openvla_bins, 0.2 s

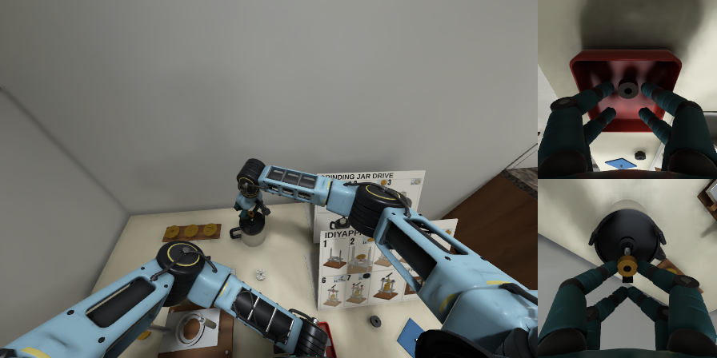R -79 116 671, -15 58 80, -71 50 -49, 18, tips 19 -17 131, 19 17 130, -19 6 130, -19 -5 130. L 125 480 518, 21 67 71, -9 -71 70, 31, tips 18 23 131, 19 -23 131, -19 -23 131, -19 23 131. Base. Head -6 46. Camera 732, 0 -70 -72

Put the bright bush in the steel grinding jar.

128 131 131 128 128 128 8 128 128 128 128 128 128 128 128 128 128 128 128 128 122 121 128 128 128 70 128 128 128 128 128 128 128 128 128 128 128 128 128 128 128 128 128
